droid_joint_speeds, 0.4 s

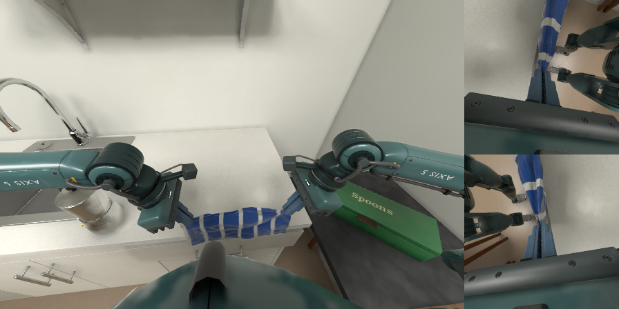R joints 70 71 -73 138 -88 75 -24, 306 -177 1058, 1 35 -94, 100 -1 1, 3. L joints 93 50 -98 136 -91 64 -4, 307 83 1057, 1 -35 -94, -100 1 -1, 3. Torso joints 496. Base. Head -6 41. Camera 113 -9 1431, 75 -8 -66, -10 -99 0

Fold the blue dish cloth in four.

[-0.07, -0.06, -0.05, -0.13, -0.03, -0.03, -0.08, 0.95, -0.08, -0.03, -0.03, -0.14, 0.02, -0.02, -0.12, 0.95, 0.000, 0.000, 0.000, 0.000, 0.00, 0.00]
